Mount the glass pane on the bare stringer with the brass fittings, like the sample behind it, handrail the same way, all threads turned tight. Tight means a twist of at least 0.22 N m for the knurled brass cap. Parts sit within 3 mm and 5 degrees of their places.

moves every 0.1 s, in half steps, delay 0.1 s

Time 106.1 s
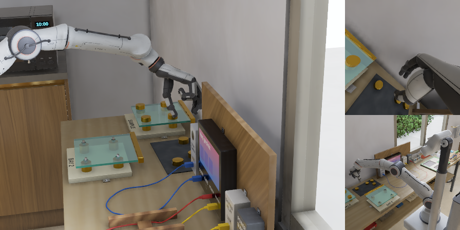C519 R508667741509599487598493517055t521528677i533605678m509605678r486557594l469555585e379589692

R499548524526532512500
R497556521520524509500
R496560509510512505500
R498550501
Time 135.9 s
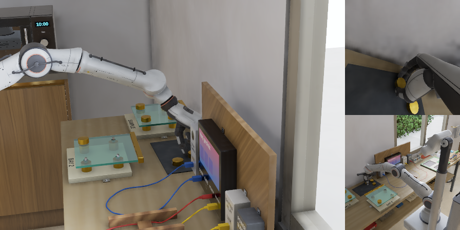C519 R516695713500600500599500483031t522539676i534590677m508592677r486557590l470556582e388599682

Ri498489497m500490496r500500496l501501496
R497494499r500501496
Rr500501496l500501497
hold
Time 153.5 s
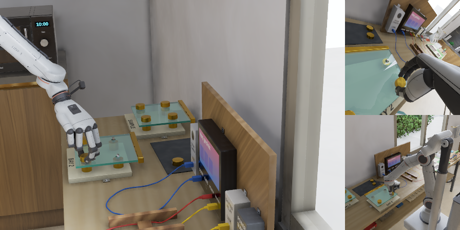C519 R423682682500600500561500421031t522541676i533593676m509592677r486558583l470557575e332547669

R502496496498562501500r499501497l500501498
R502496496500562500500
R502496496500558500500
R501496497498548501500r500502499l500501499
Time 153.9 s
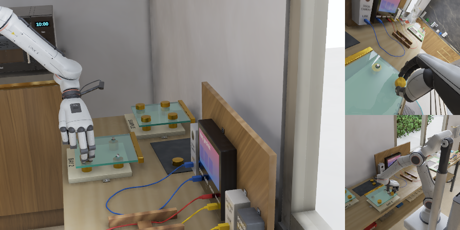C519 R423682682500600500520500402030t522541676i533593676m508592677r486559580l469559573e342551675

R501496497498538501500
R500496496500526500500
R500496496500514500500
R500496496500506500500
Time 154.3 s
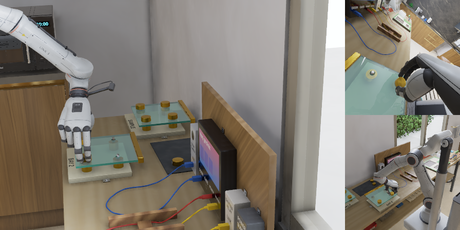C519 R423682682500600500500500400030t521541676i533593676m508593678r486560580l469559572e346554677

hold
hold
R500496496500508500500
R500496496500518500500
R500496496500532500500
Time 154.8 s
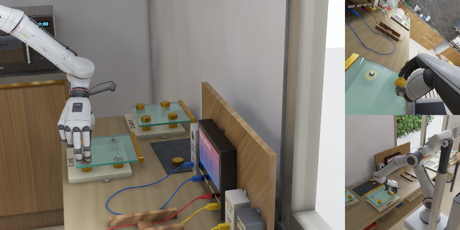C519 R423682682500600500495500400030t521541676i533593676m508593678r486560580l469559572e348555677

R500496496500544500500
R499496498500556500500
R498496497500566500500
R498496497500568500500
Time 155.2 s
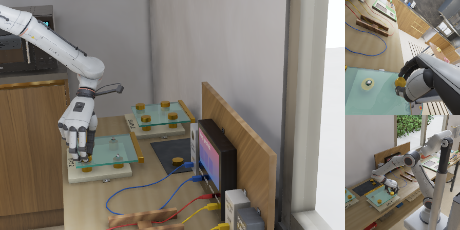C519 R423682682501600500461500408030t521541676i533593676m509593678r486560580l469559572e356559678

R498496497501566502500
R497496499501556502500
R497496499500544500500
R497496499500530500500t502528491m500483493r500501499
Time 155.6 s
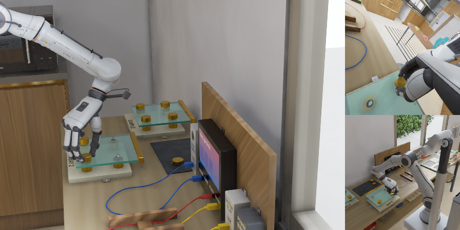C519 R423682682500600500424500434030t521541676i533594676m509593678r486560580l469559572e363564677

R497496499501518502500
hold
hold
R497498499t501521494i499494499m499487495
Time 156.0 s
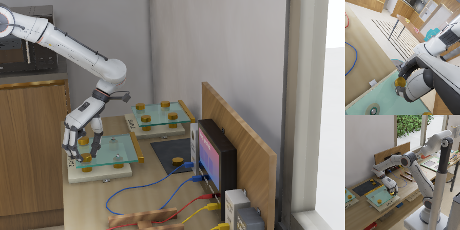C519 R423682682500600500417500444030t521541676i533594676m509593678r486561579l469559572e364565676

R497500499t500507499i500498500m500496499
R497500499500500500500t500499500i500501500m500501500
R497494499t500499500i500501500m500501500
R497468499t500498500i500502500m500502500
R502440499500496500500t500499500i500502500m500502500
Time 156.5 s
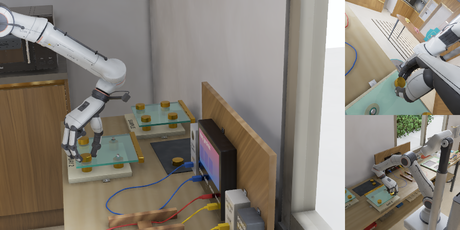C519 R423680682500600500417500444035t522539676i533595677m509595678r486561579l469559572e363564675

R513438502500484500500t500494500i500507500m500507500r500499502l500499502
R525454503500470500500t500490500i500511501m500510500
R532476506500464500500t500491500r500497509l501497507
R534488505500462500500i500504501r500498506l501498504
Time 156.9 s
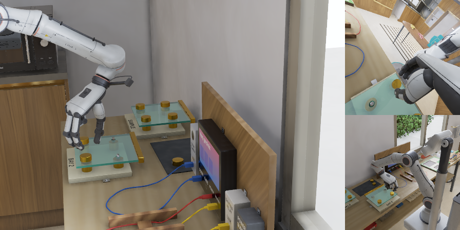C519 R428669683500600501429500429054t521530676i533606677m509605678r486559583l469558575e360562676

R532496506500462500500i501499501l501498508
R531498504499462498500t500499501r500498505
R531500504499462498500l501499506
R531498504499462498500
